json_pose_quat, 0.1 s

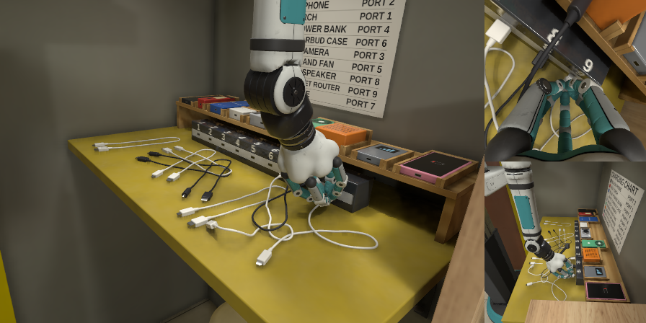R 530 -247 38, 60 -3 -80, -22 -96 -14, 9, tips 0 -12 148, 11 -3 147, 7 10 148, -8 10 148, -13 -4 148. Base. Camera 28 -582 300, 62 71 -34, 77 -64 5
{"arm": {"position": [0.530, -0.247, 0.038], "rotation": [0.030, -0.939, 0.129, -0.318], "gripper": 0.009, "thumb": [0.000, -0.012, 0.148], "index": [0.011, -0.003, 0.147], "middle": [0.007, 0.010, 0.148], "ring": [-0.008, 0.010, 0.148], "little": [-0.013, -0.004, 0.148]}, "base": [0.000, 0.000, 0.000]}

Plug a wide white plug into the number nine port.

{"arm": {"position": [0.532, -0.247, 0.039], "rotation": [0.030, -0.938, 0.129, -0.319], "gripper": 0.000, "thumb": [0.000, -0.010, 0.147], "index": [0.010, -0.003, 0.147], "middle": [0.007, 0.008, 0.147], "ring": [-0.005, 0.007, 0.146], "little": [-0.008, -0.003, 0.145]}}
